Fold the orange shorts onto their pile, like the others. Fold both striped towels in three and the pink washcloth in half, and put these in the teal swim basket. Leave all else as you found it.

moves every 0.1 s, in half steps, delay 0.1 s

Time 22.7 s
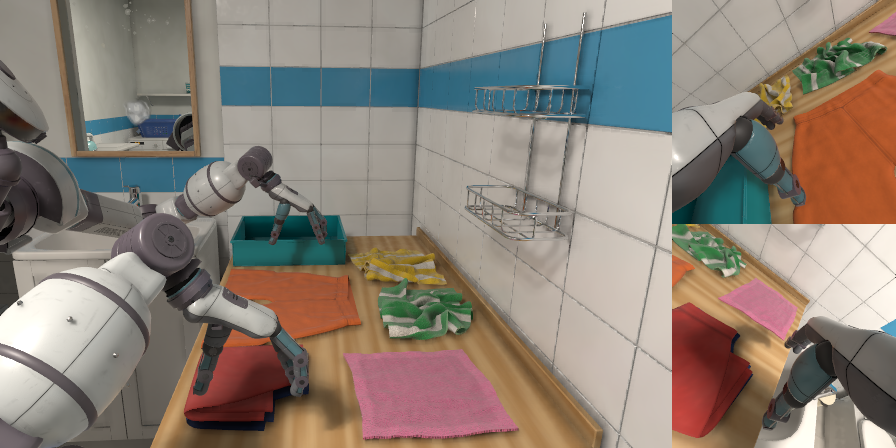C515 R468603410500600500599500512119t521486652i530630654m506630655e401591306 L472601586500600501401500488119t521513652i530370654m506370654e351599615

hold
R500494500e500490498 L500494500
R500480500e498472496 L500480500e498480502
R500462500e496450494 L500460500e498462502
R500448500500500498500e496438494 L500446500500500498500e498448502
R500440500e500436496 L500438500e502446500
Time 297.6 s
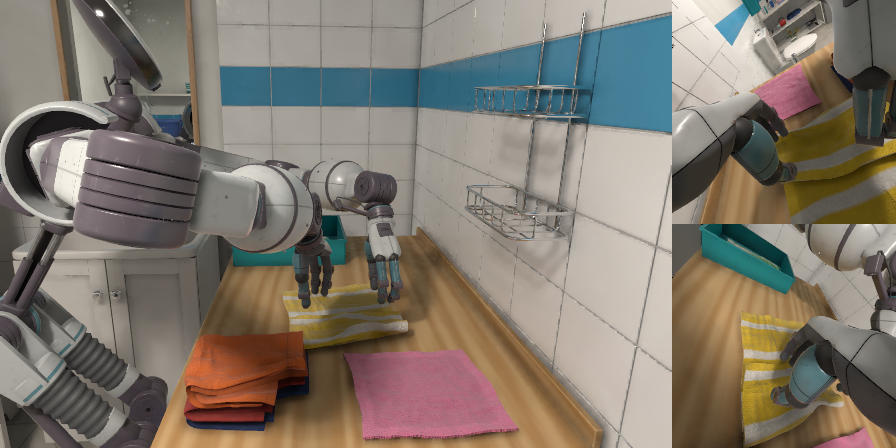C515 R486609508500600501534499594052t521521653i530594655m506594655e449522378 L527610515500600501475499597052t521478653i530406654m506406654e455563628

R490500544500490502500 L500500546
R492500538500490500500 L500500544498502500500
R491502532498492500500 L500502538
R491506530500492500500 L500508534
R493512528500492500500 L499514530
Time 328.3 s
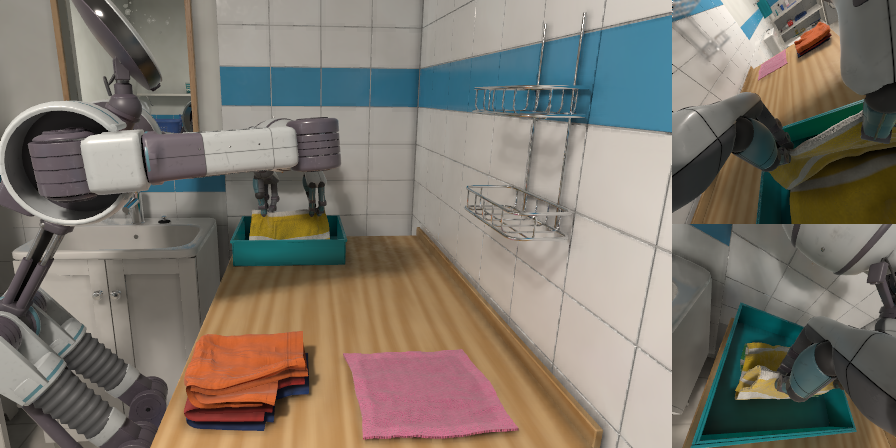C515 R441592641499600497526504597000t521539653i526559653m505557653e488525514 L481594645501600498466502594000t518455654i531438655m505435655e367546694

R494530540498500500500e484560533 L494530542
R494530540e482558533 L494528542
R492532540498498500500e480550535 L494530542500498500500
R494532538498498500500 L494532540
R494530538 L494530540
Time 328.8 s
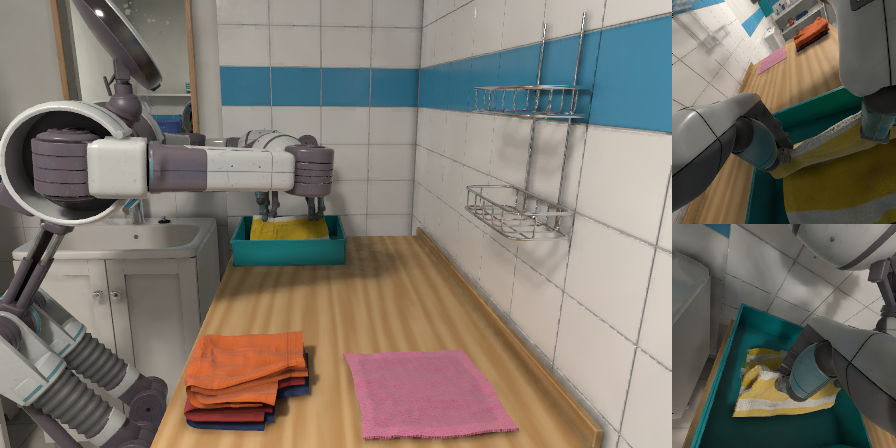C515 R440599650498600495525506597000t521539653i526559653m505557653e484540523 L480601655501600497465503594000t518455654i531438655m505435655e364547694

R496532536498500500500 L496528538
R494532534 L496530538
R496530534 L496532536500498500500
R497530532500498500500e479540525 L496530534
R497530530e477558523 L497526532
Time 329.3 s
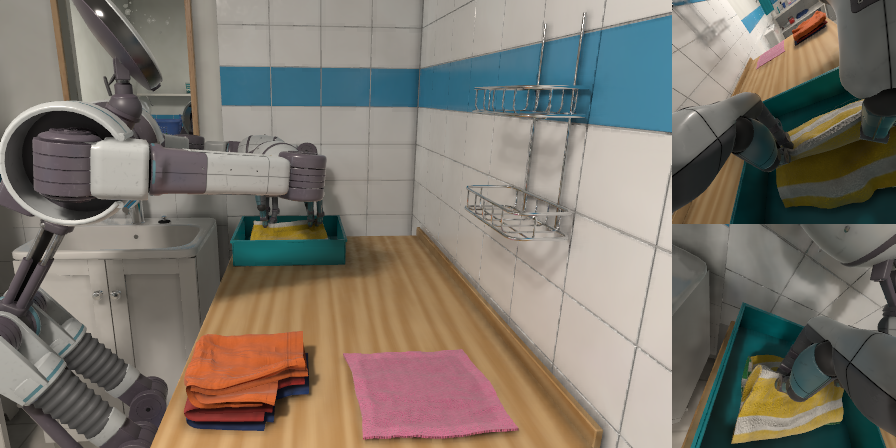C515 R438607659498600493524507597000t521539653i526559653m505557653e479544532 L479609665501600496464504593000t518455654i531438655m505435655e363548694

R495530526498498500500e477550521 L497526530
R497526524498500500500 L497526526
R497522524 L499522524
R495522520 L497522522
R497518518500500500500 L497518520500498500500
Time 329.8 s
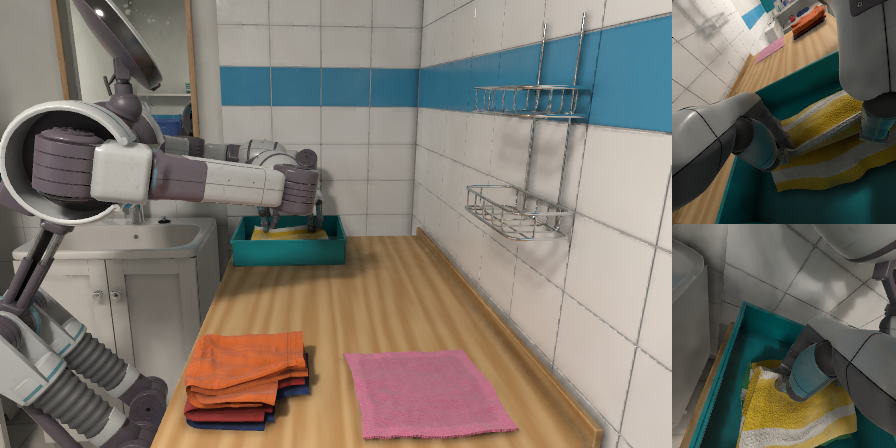C515 R438614666498600491523509597000t521539653i526559653m505557653e474553537 L478616672501600496464504593000t518455654i531438655m505435655e363550694

R499516514 L499516516
R498510508
R500504502
hold
hold
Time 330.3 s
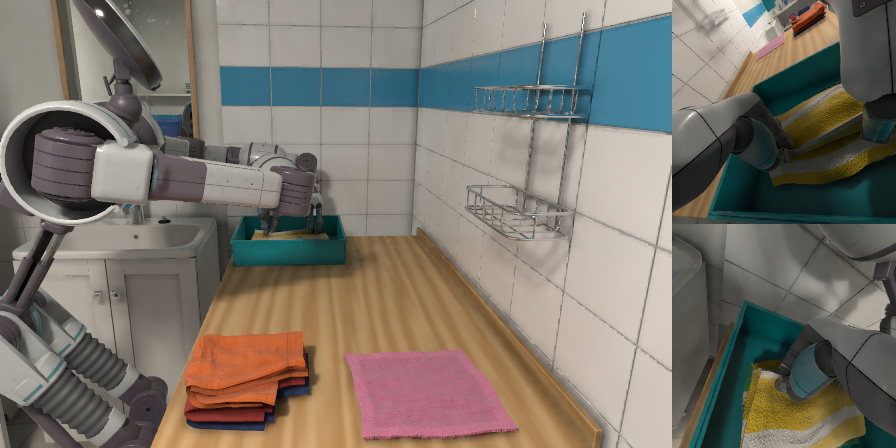C515 R437617669498600491523509597000t521539653i526559653m505557653e472555540 L478619675501600496463504593000t518455654i531438655m505435655e363550693

L500500502
hold
R500500502
R500500504 L500500502
R498502506500498500500 L500502504
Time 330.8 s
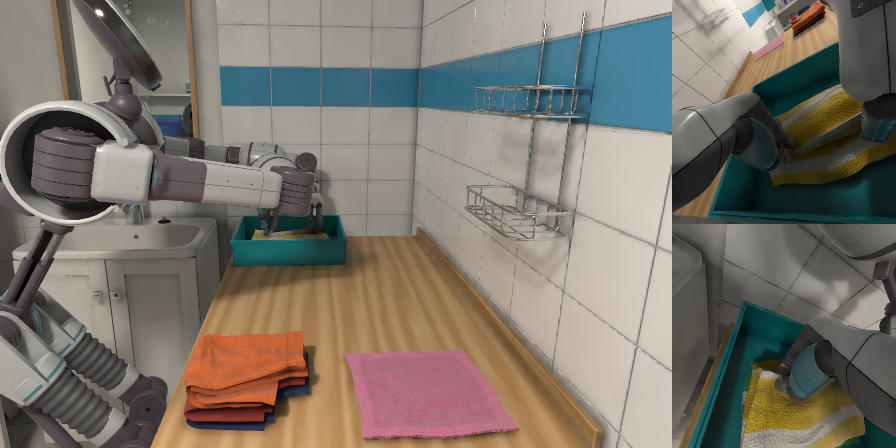C515 R437617669498600491523509597000t521539653i526559653m505557653e472555540 L478619675501600496463504593000t518455654i531438655m505435655e363550694

R498502510502498500500 L498502506502500498500
R498502510 L498504506
R498502510502500500500 L500502506
R498502510502500498500 L500502504
R500502510 L500502504
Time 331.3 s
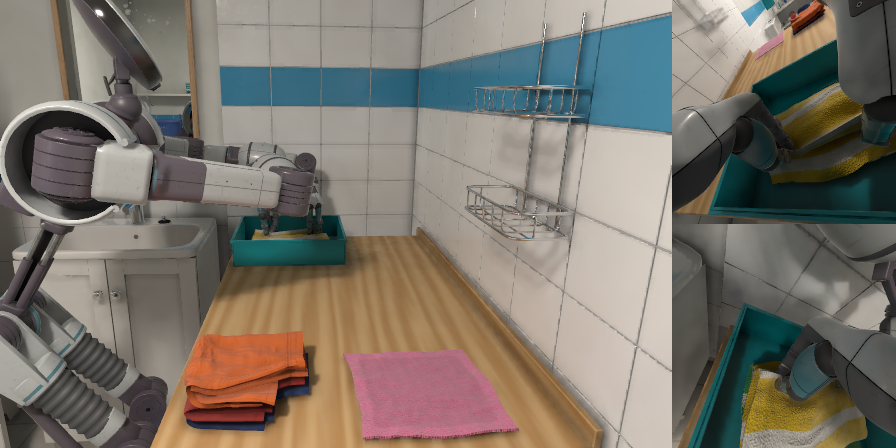C515 R437617671498600492522508597000t521539653i526559653m505557653e471555541 L477619677502600497463503593000t518455654i531438655m505435655e362550694

hold
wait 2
Rt503525492 Lt507471489
Rt502517495i503493497m501504500 Lt506481493i498508496m501504497
Rt501502499i503512501m500516502 Lt504500498i499490500m500489499
Rt500492500i502523501m500522502 Lt504515500i499478500m500480501
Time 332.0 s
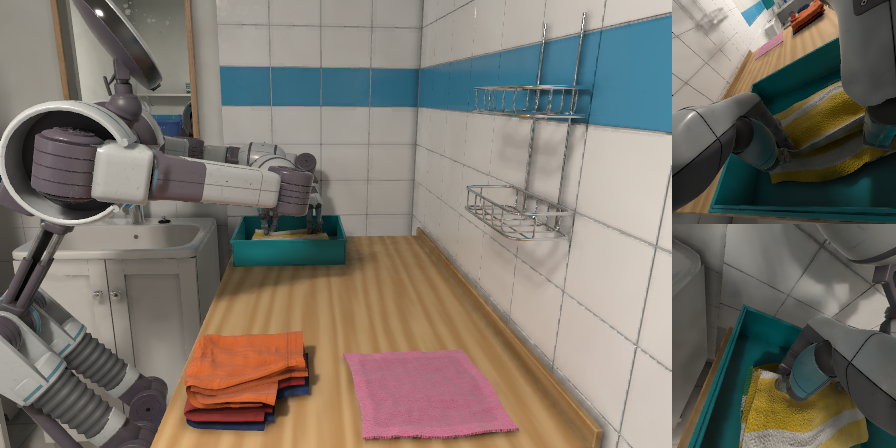C515 R437618673499600493522507597000t521539653i527559654m506558653e470555542 L477619677502600497463503593000t518455653i531437655m505434655e362550694

R500500502502500500500t500489501i501524501m500524502 L502498500t504517500i499479499m500485499
Rt500489501i501517499m500514500 L502498500498500502500t501515501i500483500m500488500
Rt500495501i501508500m500507500 Lt500505500i500494500m500496499
R502498500t500499500i500502500 L500498500i500499500
R500496500m500501500 L500496500i500501500
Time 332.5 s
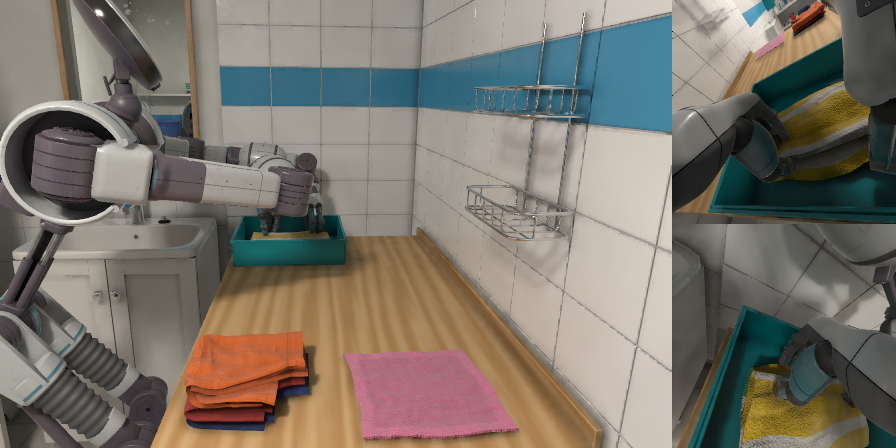C515 R437618673499600494522506597036t521529653i530586654m506585654e471555542 L477619677501600496463504593037t521471653i530413654m505414655e363551693

R500494500 L498492500
R500486500502500500500 L498486500500498500500
R500478498502502500500 L500478500
R500468498502502500500 L500470500
R498462500502502500500 L500464500
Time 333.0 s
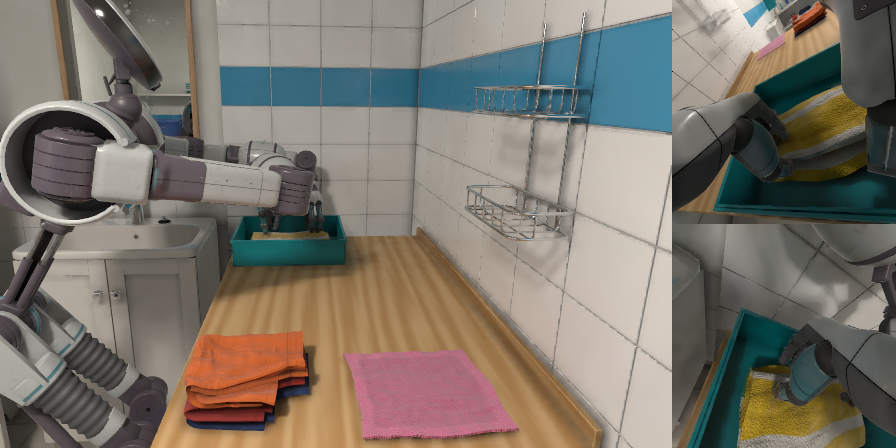C515 R437615673499600495523506597036t521530653i529586655m506586654e471554541 L477616677501600496462504592036t521471653i530414654m505414654e362550694

R500458500 L500458502500498500500e496480504
R500458500502500500500 L500456500
R500458498502502500500 L500458500500498500500
R500460496504504498500 L500462496500496500500
R503462488504506498500 L504464490500494500500
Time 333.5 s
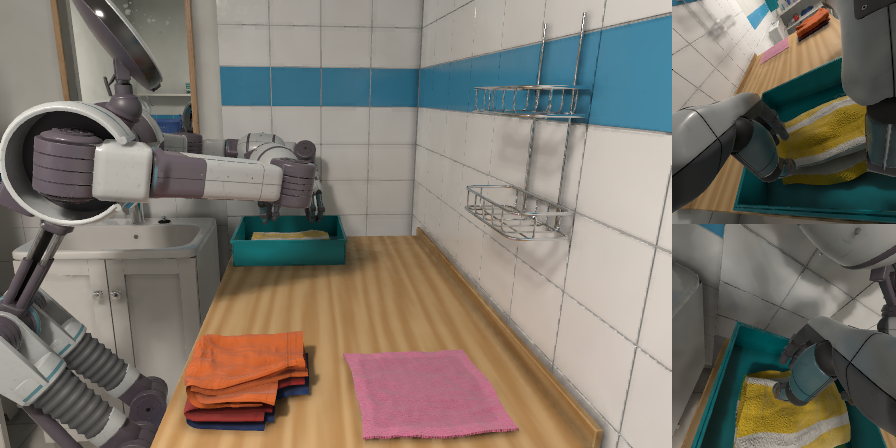C515 R437605673499600496524504597036t521530653i529586655m506586654e473549541 L477606677501600496461504592036t521470653i530414654m505414654e361546694

R505466476502506500500 L507462482500492500500
R510464464502508500500e521490471 L511462472500492500500
R512466456502508500500 L514464467500492500500
R512468450502508498500 L516470461500492500500
R510474450502508498500 L516474459500492500500
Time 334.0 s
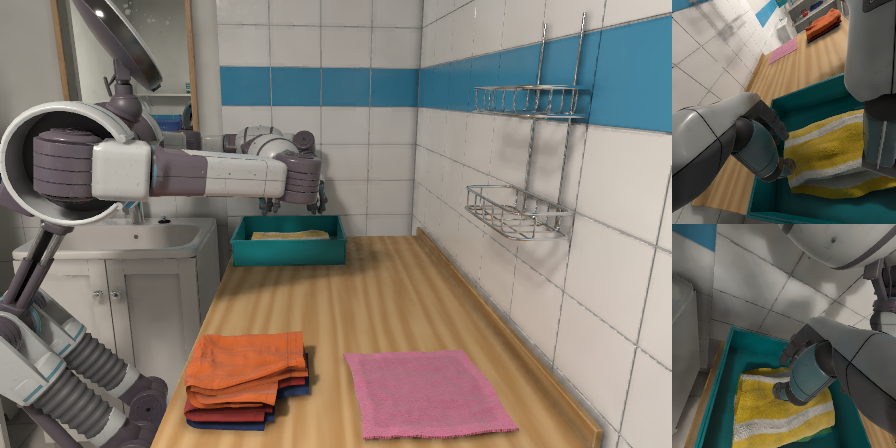C515 R439596666499600499530501595036t521530653i529586655m506586654e477546535 L479597672501600497455503589036t521470653i530414654m505414654e360544695

R510480450500510500500 L516478461500492500500
R512484452500510500500 L514482465500490500500
R514484453500510500500 L514486465500490502500
R514486453500510500500 L514488465502490502500
R514488451498510500500 L514488461502492500500
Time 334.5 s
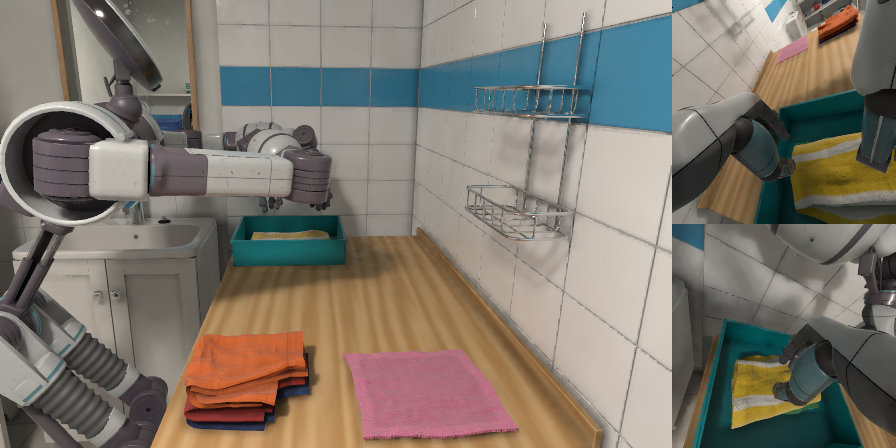C515 R442591654500600501538499593036t521530653i529586655m506586654e483543525 L483592663501600497448503585036t521470653i530414654m505414654e362544695

R514490449498508500500e518500459 L514488461502492500500
R514490449498508500500e518500457 L514490461500492500500
R514492449498508502500e520478455 L514492463500490500500
R516494449498508500500e520452457 L514494461500492500500
R514494451500508500500e518458457 L514494463502492500500
